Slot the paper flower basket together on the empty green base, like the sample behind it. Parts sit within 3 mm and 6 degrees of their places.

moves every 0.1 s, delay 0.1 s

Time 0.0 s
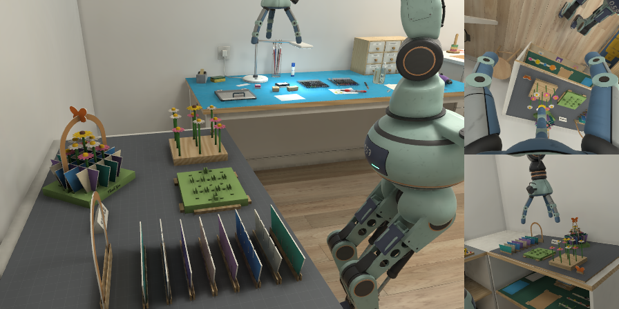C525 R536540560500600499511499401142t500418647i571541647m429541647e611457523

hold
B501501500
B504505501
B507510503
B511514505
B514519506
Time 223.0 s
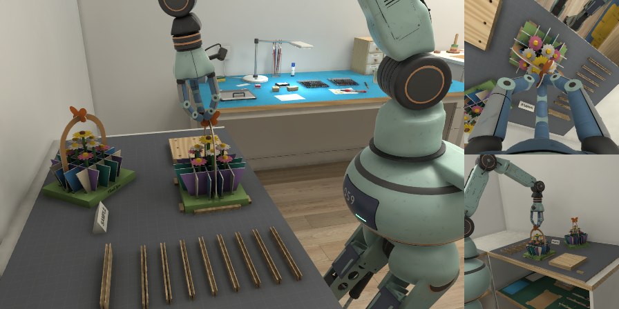C525 R485569450517599502524498403007t500487646i508506646m491506646e552467447

Rm497501501
R500497500m498501501
R500490500i501500501
R500486500
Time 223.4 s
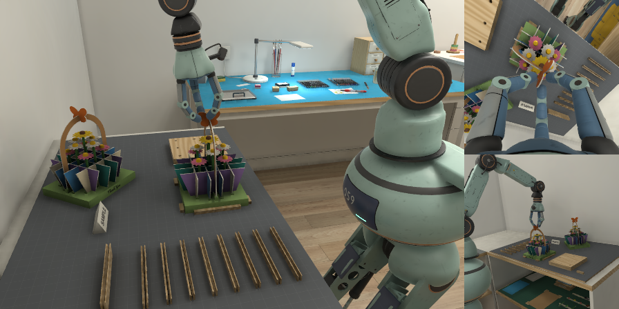C525 R485568450517599502524498403017t500482646i514509646m486508646e552467447

R500487500
R500491500
hold
hold
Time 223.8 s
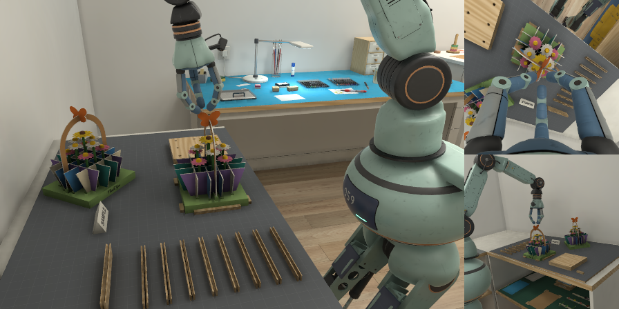C525 R485563450517599502524498403018t500483646i515509647m486509647e554466447

hold
R505489502t500488501i511506500m489506500
R513479503t500476501i521512500m479512500
R525477506t500467500i529517500m471517500
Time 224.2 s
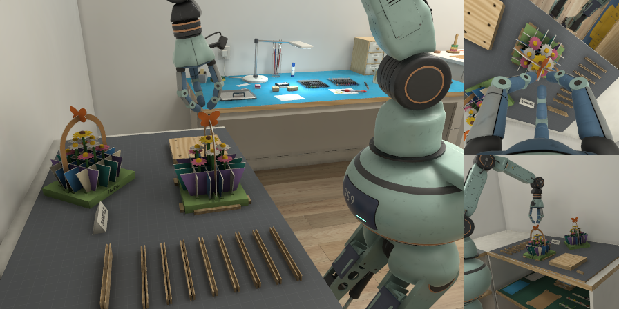C525 R486561451517599502524498403022t500480646i516510647m484510647e555465447

R535481509
R541486511
R543490512
R544493512
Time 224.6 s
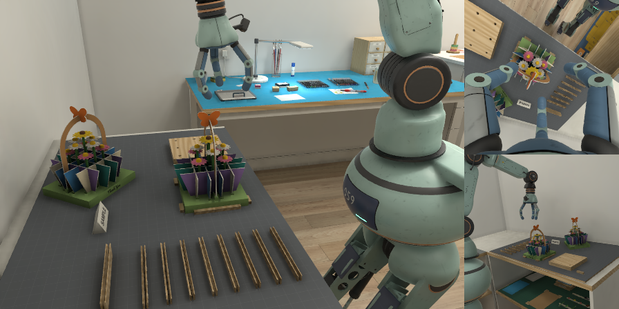C525 R500553454516599502524498403085t500448647i543525647m457525647e570459448

R544496511m499500500
R540498510
R534498509
R523499507
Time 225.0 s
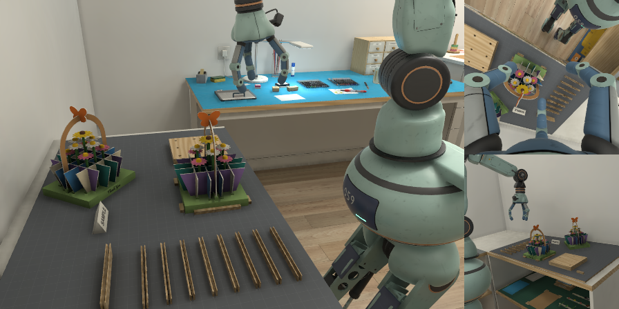C525 R519551458516599502524498403088t500447646i545526647m455526647e588454447

R515500504
R507500502
hold
hold
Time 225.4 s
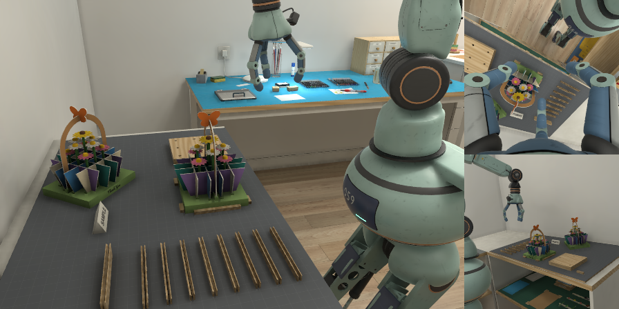C525 R526550460516599502524498403088t500447646i545526647m455526647e595454446

hold
hold
hold
hold
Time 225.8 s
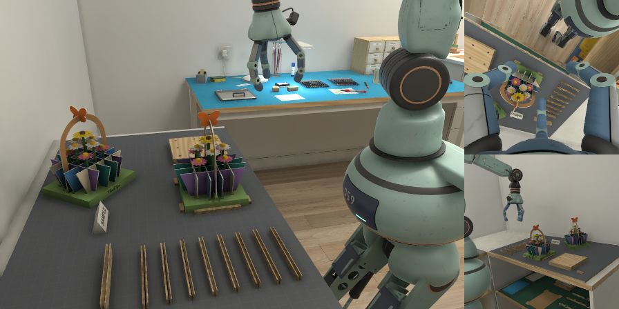C525 R526550460517599502524498403088t500447646i545526647m455526647e595454446

hold
hold
hold
hold
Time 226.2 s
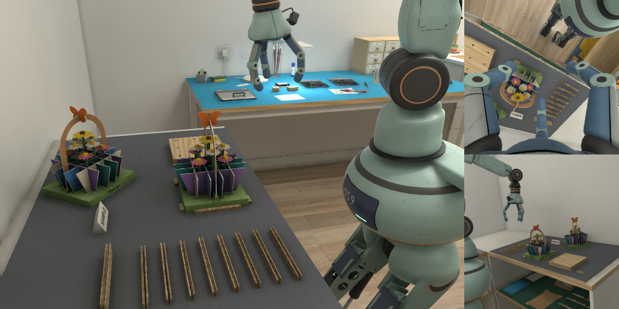C525 R526550460517599502524498403088t500447646i545526647m455526647e595454446

hold
hold
hold
hold
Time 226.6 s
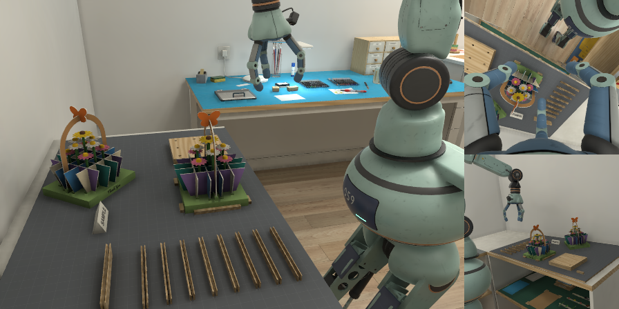C525 R526550460517599502524498403088t500447646i545526647m455526647e595454446

hold
hold
hold
hold
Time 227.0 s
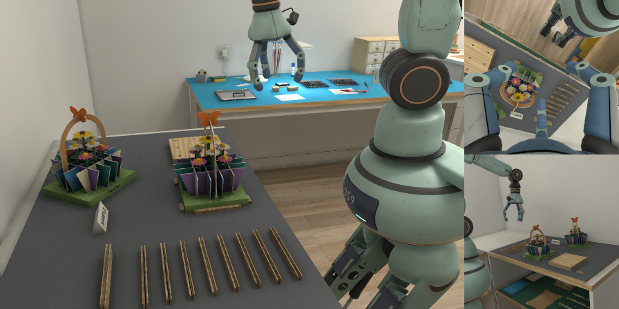C525 R526550460517599502524498403088t500447646i545526647m455526647e595454446

done
